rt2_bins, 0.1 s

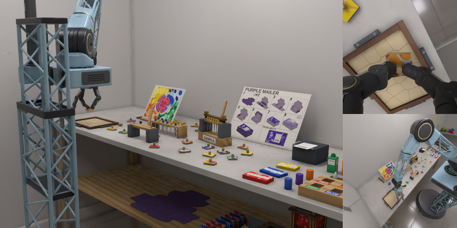R 386 515 134, 0 -1 -100, -87 50 0, 7, tips 0 -18 175, 30 95 176, 0 13 177, -30 95 176. Camera -823 -1824 583, 61 77 -19, 79 -62 0

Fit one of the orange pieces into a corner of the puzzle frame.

0 125 151 123 127 127 136 255 128 128 128 128 128 128 128 128 128 128 128 128
